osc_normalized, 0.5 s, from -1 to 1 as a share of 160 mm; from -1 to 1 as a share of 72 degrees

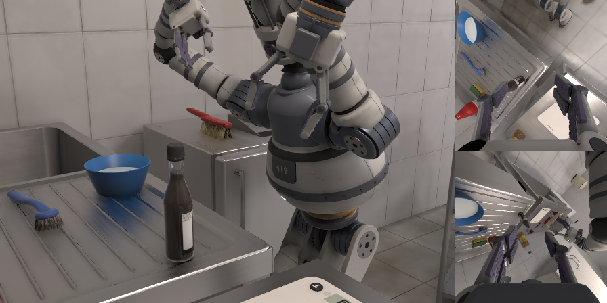R 294 -54 295, 30 76 -57, -58 62 52, 52. L 374 332 227, 19 -32 -93, -56 74 -37, 84. Camera 855 912 379, -53 -80 -27, -83 56 -1

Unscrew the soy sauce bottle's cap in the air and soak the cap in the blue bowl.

[0.119, 0.137, 0.029, 0.022, 0.257, -0.299, 0.13, 0.180, 0.003, -0.236, -0.257, 0.047, 0.293, -0.40]
